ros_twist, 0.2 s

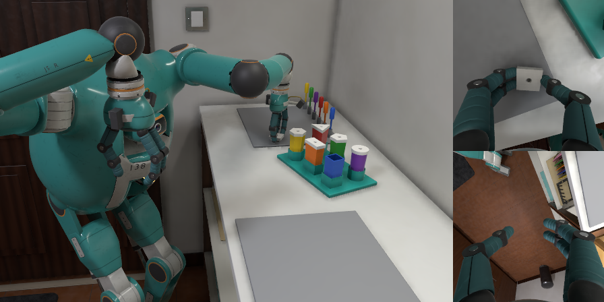R 401 -273 1068, 0 0 -100, 95 31 0, 48, tips 0 -33 145, 12 32 147, -12 33 146. L 315 416 878, 0 0 -100, 22 -98 0, 36, tips 0 27 145, 12 -25 147, -12 -26 146. Base. Camera 922 -712 1434, -53 73 -44, 81 59 1

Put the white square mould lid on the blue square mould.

right_twist: {linear: {x: 0.000, y: 0.000, z: 0.000}, angular: {x: 0.00, y: 0.00, z: 0.00}}
right_gripper: {position: 0.048}
right_thumb: {thumb_x: 0.000, thumb_y: 0.000, thumb_z: 0.000}
right_index: {index_x: 0.000, index_y: 0.000, index_z: 0.000}
right_middle: {middle_x: 0.000, middle_y: 0.000, middle_z: 0.000}
left_twist: {linear: {x: 0.000, y: 0.000, z: 0.064}, angular: {x: 0.00, y: 0.00, z: 0.00}}
left_gripper: {position: 0.020}
left_thumb: {thumb_x: 0.000, thumb_y: -0.016, thumb_z: -0.007}
left_index: {index_x: 0.000, index_y: 0.011, index_z: -0.003}
left_middle: {middle_x: 0.000, middle_y: 0.011, middle_z: -0.006}
cmd_vel: {linear: {x: 0.000, y: 0.000}, angular: {z: 0.00}}
